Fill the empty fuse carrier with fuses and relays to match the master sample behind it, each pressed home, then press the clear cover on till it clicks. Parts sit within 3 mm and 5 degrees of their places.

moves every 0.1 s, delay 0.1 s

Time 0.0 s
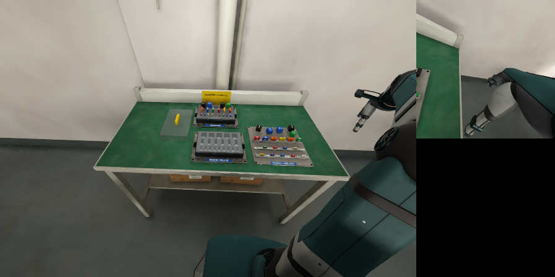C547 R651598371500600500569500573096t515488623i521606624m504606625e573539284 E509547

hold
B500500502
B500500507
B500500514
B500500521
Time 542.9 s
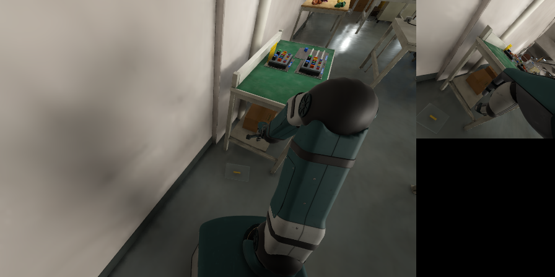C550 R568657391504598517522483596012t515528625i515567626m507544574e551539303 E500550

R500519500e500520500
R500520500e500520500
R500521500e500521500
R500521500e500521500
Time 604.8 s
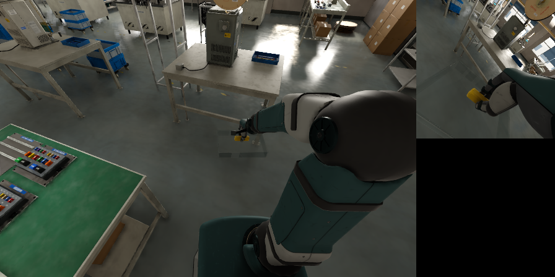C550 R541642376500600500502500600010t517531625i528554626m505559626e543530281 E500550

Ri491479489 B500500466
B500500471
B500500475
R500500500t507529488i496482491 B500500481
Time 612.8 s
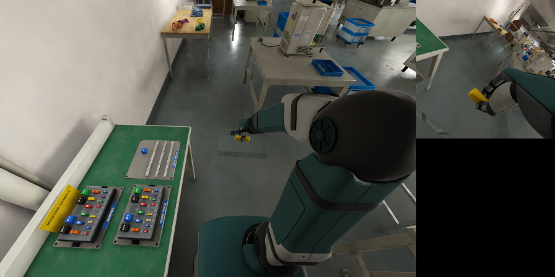C550 R540641376500600500501500600010t514532624i519557626m503557624e543530282 E500550

B534500488
B545500485
B551499483
B551499482
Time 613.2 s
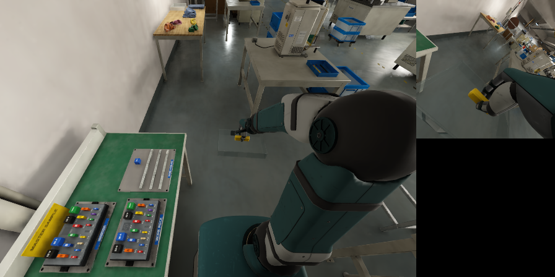C550 R540642376500600500501500600010t514532624i519557626m503557624e543530281 E500550

B544500485
B532500490
B516500494
hold
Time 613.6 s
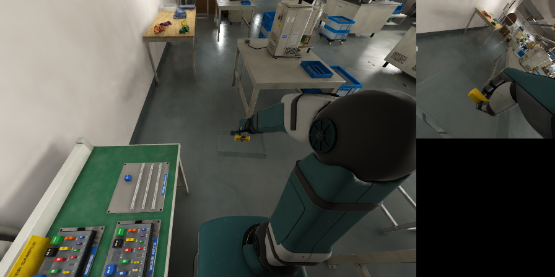C550 R540642376500600499501501600010t514532624i519557626m503557624e543530280 E500550

hold
hold
hold
hold
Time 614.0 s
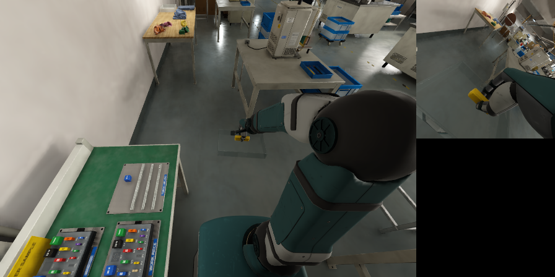C550 R540642376500600500501500600010t514532624i519557626m503557624e543530281 E500550

hold
hold
hold
R495499499500499500500
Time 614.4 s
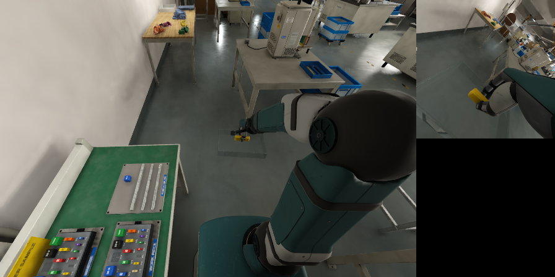C550 R540642376500600500501500600010t514532624i519557626m503557624e543530281 E500550

R488499498500497500500
R476500498500494500500
R466500498501491500500
R460500496501489500500
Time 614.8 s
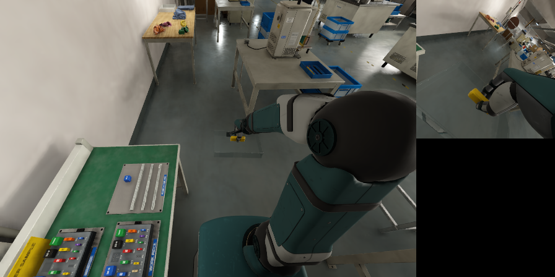C550 R531642375501600500492500600010t514532624i519557626m503557624e541530281 E500550

R458500495500489500500
R457500494500489500500
R457500492501489500500
R457501489501489501500
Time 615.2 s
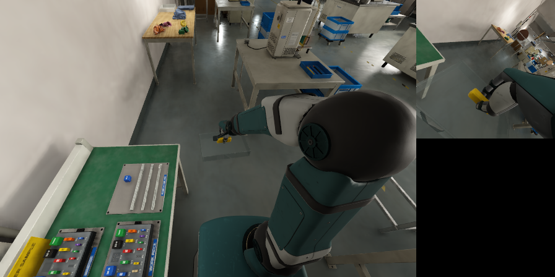C550 R514642373501600501476499597010t514532624i519557626m503557624e538531281 E500550

R457501487500489501500
R457501487500489500500t501527490i501483493m501489494
R458501486501489501500
R458501483501489501500
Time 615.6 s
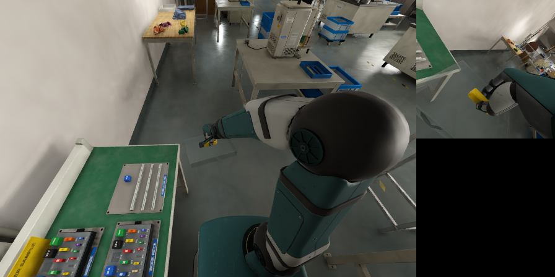C550 R496643368501600502460498592010t514532625i521557626m503557624e535531281 E500550

R459502480500489500500
R460502479500489500500
R461502478501489501500
R462502476501489501500
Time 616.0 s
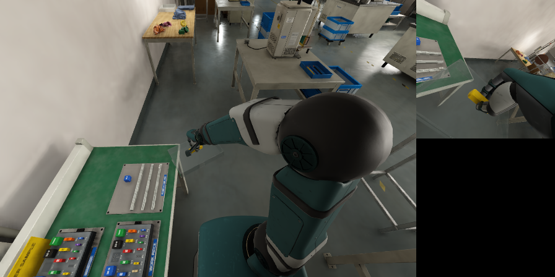C550 R480644359500600503445497584010t514532625i521556626m503557624e532531281 E500550

R463502475500489501500
R464502474500489501500
R465503472500489501500
R467503470500489501500
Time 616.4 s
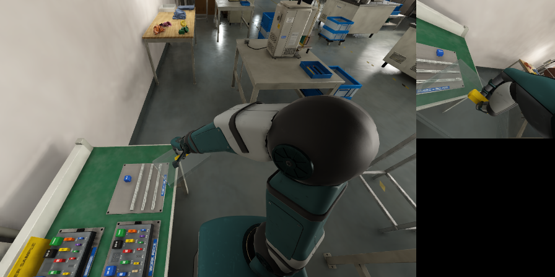C550 R465645349500600504432497574010t514532625i521556626m503557624e528531280 E500550

R468503469500489501500
R469503468500489501500
R469503468500489501500
R471503467500490501500
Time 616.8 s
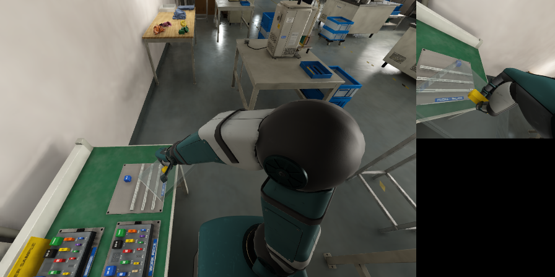C550 R452647336499600505421496562010t514532625i521556626m503557624e524532279 E500550

R473504465500490501500
R475504463500489500500
R476504462500489500500t503528489i499485494
R477504462500489501500
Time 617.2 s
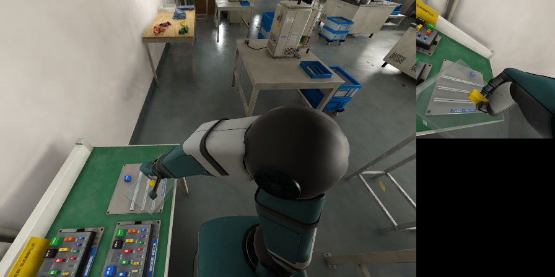C550 R441649321498600505412496548010t514532625i521556626m503557624e520533277 E500550

R478504461500490501500
R480505460500490501500
R482505460500489501500
R484505459500489501500
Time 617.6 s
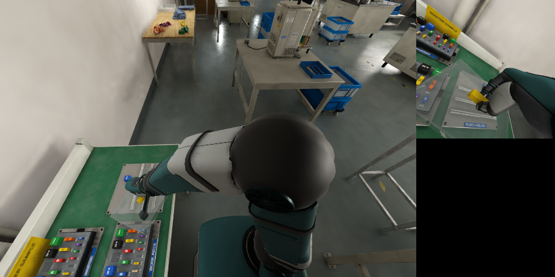C550 R432651305496600505406494534010t514532625i521556626m503557624e516533274 E500550

R485505458500489501500
R486505458500489501500
R487505457500490500500
R490505457500490500500
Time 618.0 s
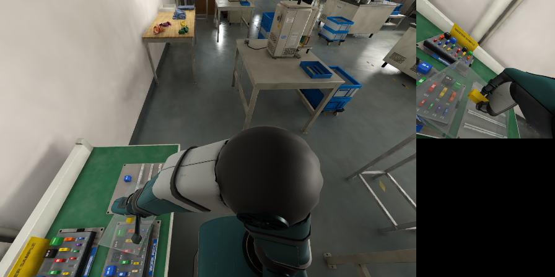C550 R426653288495600505402494518010t514532625i521556626m503557624e513534271 E500550

R492505457500490501500
R494506456500490501500
R495506457500490501500
R496505461500491500500
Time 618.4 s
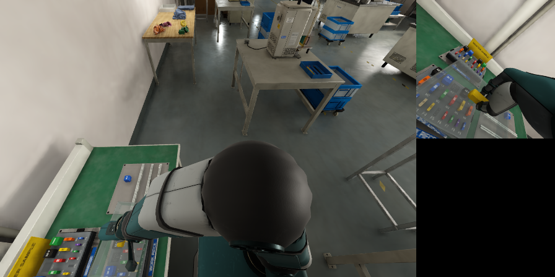C550 R423656270493600505400493503010t514532625i521556626m503557624e509535266 E500550

R497504466500492500500
R498503475499495501500
R499502485499497501500
R500500492
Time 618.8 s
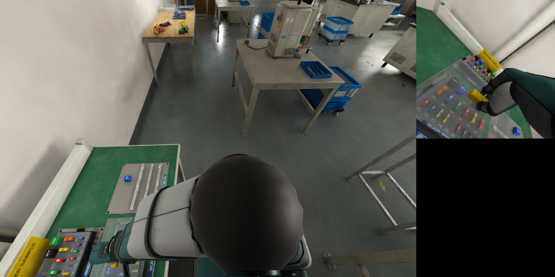C550 R422658260492600504400492494010t514532625i521556626m503557624e507536264 E500550

hold
R500499499t504528489
hold
hold
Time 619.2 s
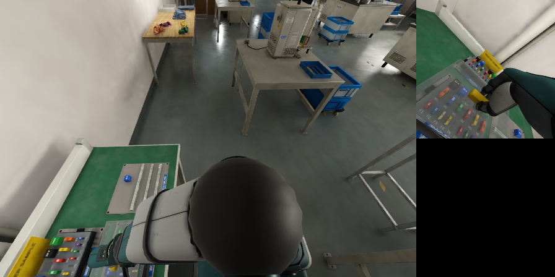C550 R422658259492600504401492494010t515532625i521557626m503557624e507536263 E500550

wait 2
R500500500
R499501501500500499500
R499502501
R498503501500501498500
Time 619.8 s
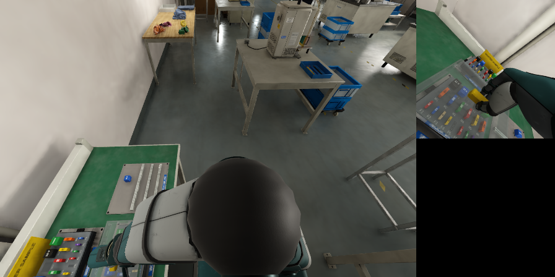C550 R422658259493600504400493494010t515532625i521557626m503557624e506537263 E500550

R496506502499501497500
R494509503499502497500
R494510504499502497500
R495509503500501497500
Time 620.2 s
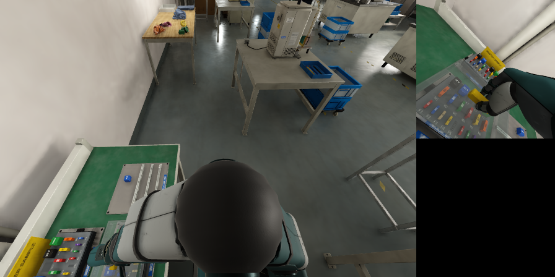C550 R420662260497600503400497496010t515532625i521557626m503557623e502539264 E500550

R498509502500500498500
R499510501
R500510500
R500510500
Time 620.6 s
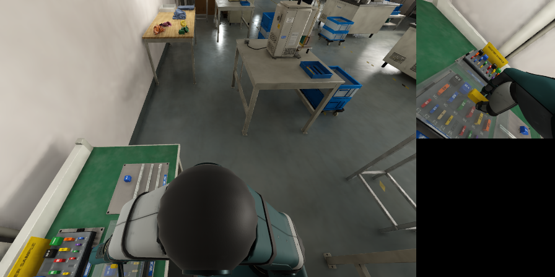C550 R419666261500600503400500497010t515532625i521557626m503557623e498541264 E500550

R500508500
R500505500
R501502500
R501500500
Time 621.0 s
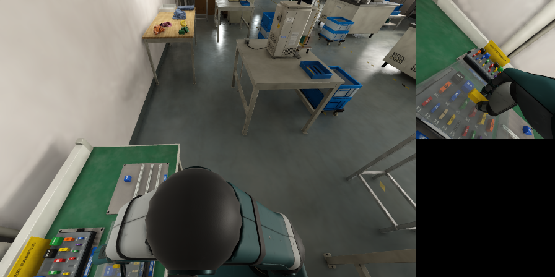C550 R419669261500600503400500497010t515532625i521557626m503557623e495543264 E500550

hold
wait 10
R500501499500500499500
R500502499
R500501499500500499500
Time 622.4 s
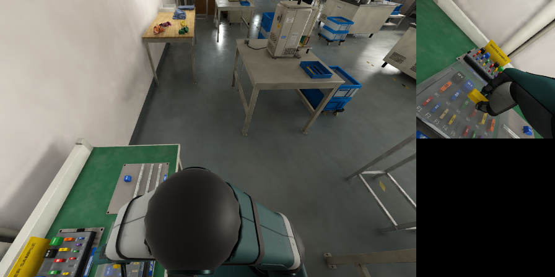C550 R419670261500600503400500497010t515532625i521557626m503557623e495543264 E500550

R500501500500499499500
R500502500
R500503500500500500500
R500503500
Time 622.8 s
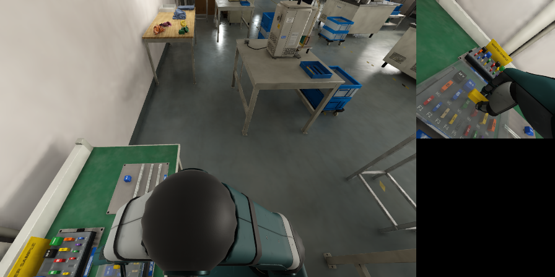C550 R419671260501600503400502496010t515532625i521557626m503557623e494544264 E500550

R500503500
R501503500
R501504500
hold
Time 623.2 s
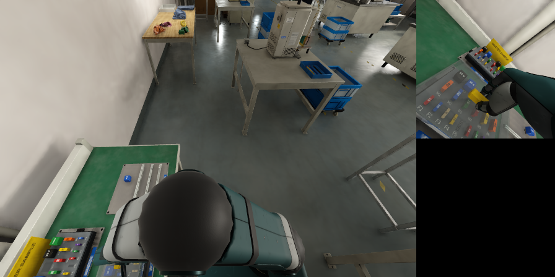C550 R419672260501600503400501496010t515532625i521556626m503557623e493544264 E500550

Rt504529488i498484493m502489494
hold
hold
Ri500485494m499490495
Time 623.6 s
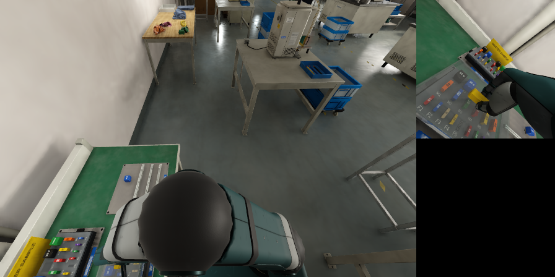C550 R419672260501600503400501496010t515532625i519556626m506557623e493544264 E500550

hold
hold
R500502501
R500500501
R501500501
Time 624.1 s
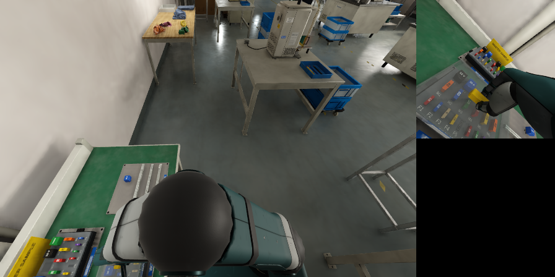C550 R419672260501600503400501496010t514532625i519557626m504557623e493544264 E500550

R501499501
R501498501
hold
R500500501
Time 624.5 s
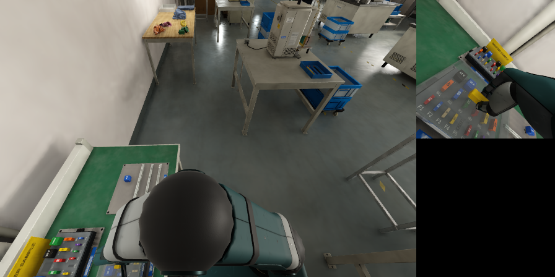C550 R419672261501600503400501496010t514532625i519557626m504557623e494544264 E500550

R500502501
R501503501
R501503501
hold
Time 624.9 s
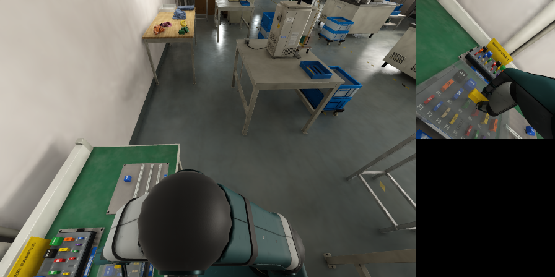C550 R419673261501600503400501496010t514532625i519557626m504557623e493544264 E500550

R500500501
hold
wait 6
R500501501t506539481i500478490m501485492
R500503501t506542478i500475488m501484491
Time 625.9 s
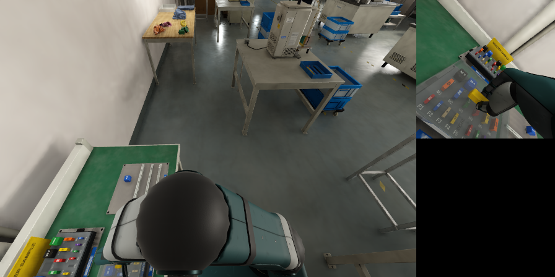C550 R419673261501600503400501496010t514532625i519557626m504557623e492545264 E500550

R500504501t506542477
R500504501t506543477i498474487m504483491
R500505501i498475488
R500507501
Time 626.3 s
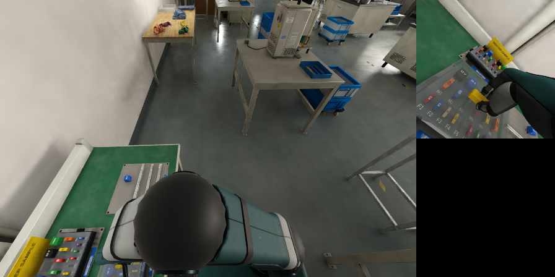C550 R419674261501600503400501496009t514532625i520556626m501556623e491545264 E500550

R500509501
R501510501
R501512501t507542478i498473485m503490496
R500513501
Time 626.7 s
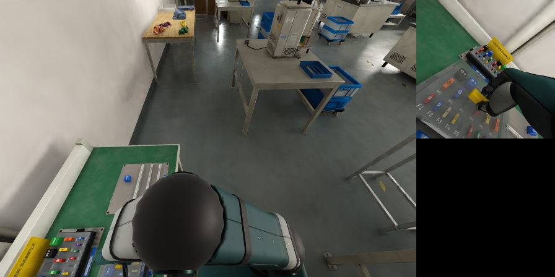C550 R418675261501600503400501496009t514531625i521555626m502556623e490546264 E500550

hold
hold
hold
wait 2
R500507500t502524492i498486494m500495498
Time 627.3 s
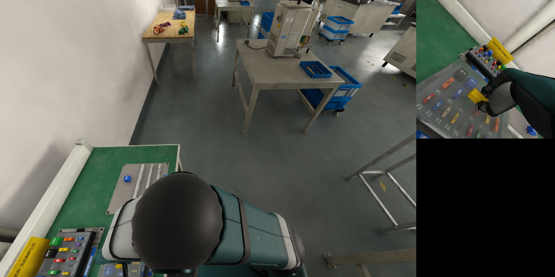C550 R418675261501600503400501497009t515531625i522555625m505556623e490546264 E500550

R500501500t499500500i500499500m500499500
R500501500t500498500i500502500m500502500
R500501500t500496500i501504500m500504500
Rt500492499i500513499m500512500
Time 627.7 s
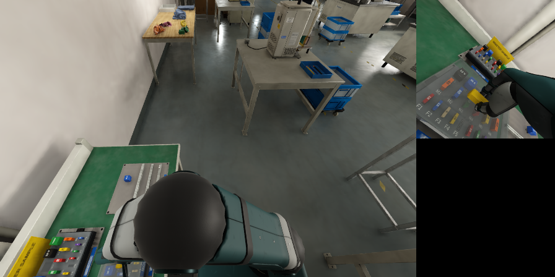C550 R419674261501600503400501496015t515528625i522557626m505558623e492545264 E500550

R500500499t500500499i500506500m500505501
R500492500t500491500i500514500m500514502
R501484500t500484500i500520500m500520502
R502476500t500484500m500518501
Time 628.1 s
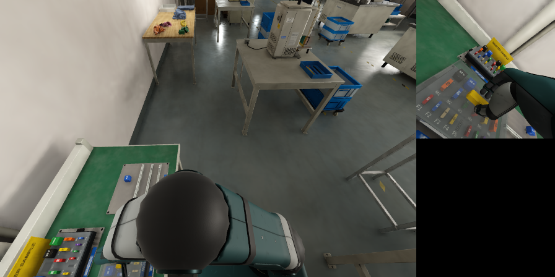C550 R419671261501600503400501496038t515519625i522573626m504573625e494544264 E500550

R502470500i499512500
R505468500m500504500
R509468500t500499500
R517468500
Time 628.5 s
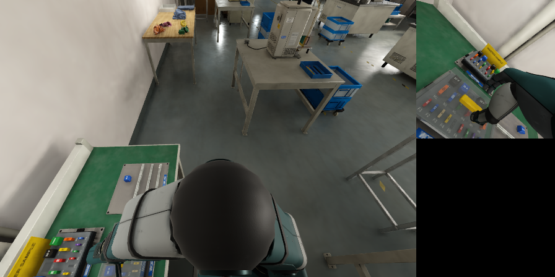C550 R421657261501600503400501496060t515509624i521585626m504584626e506537264 E500550

R524468501
R527472501
R526477501
R520484500500500499500
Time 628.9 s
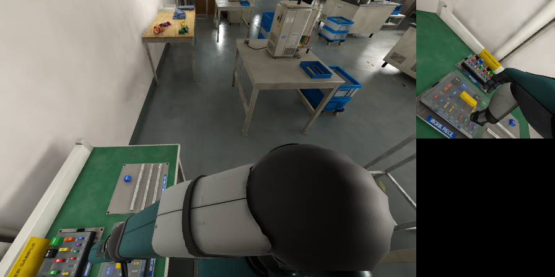C550 R432645261501600503400501496060t515509624i521585626m504584626e524531264 E500550

R513490500
R506495500
hold
hold
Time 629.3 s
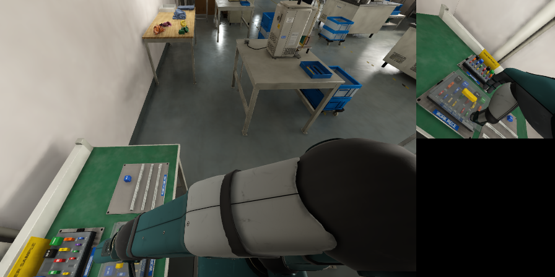C550 R436642261501600503400501496060t515509624i521585626m504584626e529530264 E500550

hold
hold
hold
hold
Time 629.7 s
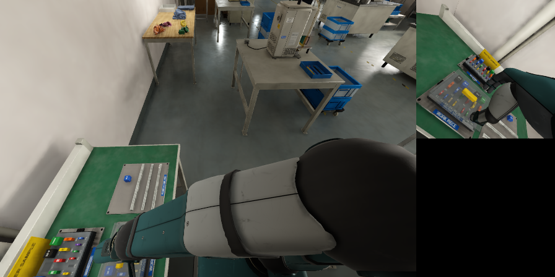C550 R436642261501600503400502496060t515509624i521585626m504584626e529530264 E500550

hold
hold
hold
hold
